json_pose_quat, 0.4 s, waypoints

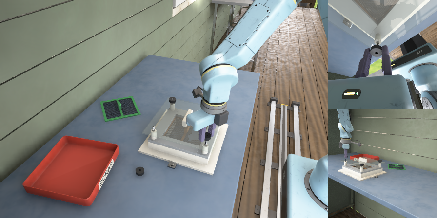R 420 0 116, 0 0 -100, -55 -84 0, 25. Base. Camera 337 546 585, 31 -75 -58, -92 -38 0
{"arm": {"position": [0.420, 0.000, 0.116], "rotation": [0.001, 0.958, -0.285, 0.000], "gripper": 0.025}, "base": [0.000, 0.000, 0.000]}

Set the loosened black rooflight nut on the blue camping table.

{"arm": {"position": [0.422, 0.027, 0.151], "rotation": [0.001, 0.860, -0.510, -0.002], "gripper": 0.000}}
